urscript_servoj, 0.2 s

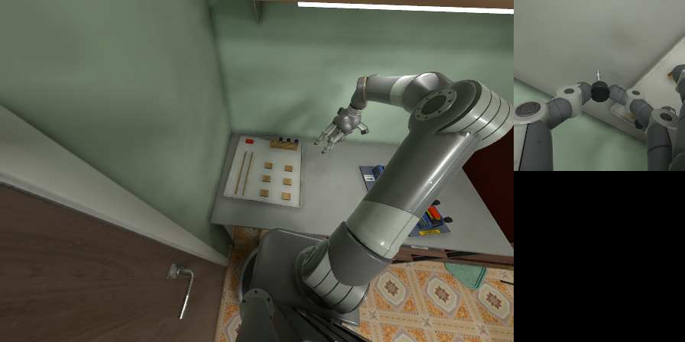R joints 27 43 30 83 -40 72 -143, 679 -77 182, -2 4 -100, -63 77 4, 17, tips 0 -21 175, 30 95 176, 0 20 177, -30 96 176. Torso joints 830. Base. Camera 7 173 835, 52 13 -85, 24 -97 0
servoj([0.4761, 0.7570, 0.5152, 1.4440, -0.7038, 1.2513, -2.5030])
rq_move(226)
set_thumb([0.000, -0.021, 0.175])
set_index([0.030, 0.095, 0.176])
set_middle([0.000, 0.020, 0.177])
set_ring([-0.030, 0.096, 0.176])
set_torso([0.830])
set_base([0.000, 0.000, 0.0000])

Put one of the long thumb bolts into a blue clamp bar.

servoj([0.5562, 0.7594, 0.4859, 1.4268, -0.6899, 1.2660, -2.5368])
rq_move(251)
set_thumb([0.000, 0.000, 0.166])
set_index([0.030, 0.094, 0.177])
set_middle([0.000, -0.012, 0.161])
set_ring([-0.030, 0.095, 0.176])
set_base([0.000, 0.000, 0.0002])
